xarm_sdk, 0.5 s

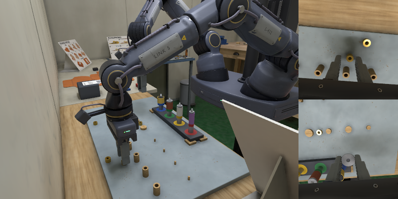R 475 -107 933, 0 0 -100, 0 -100 0, 27. L 652 166 846, 0 0 -100, 0 -100 0, 29. Base. Camera 756 577 1174, -39 -85 -37, -90 43 -3
right.set_servo_cartesian([475.2, -107.0, 932.5, 179.9, -0.2, 0.1])
right.set_gripper_position(205)
left.set_servo_cartesian([651.6, 166.3, 846.4, -179.9, 0.3, 0.2])
left.set_gripper_position(224)
base.move(0.0, 0.0, 0.0)

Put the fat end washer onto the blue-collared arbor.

right.set_servo_cartesian([405.6, -73.8, 929.5, 180.0, 0.0, 0.2])
right.set_gripper_position(0)
left.set_servo_cartesian([651.8, 166.3, 846.3, -179.9, 0.2, 0.2])
base.move(0.1, -0.2, 0.0)
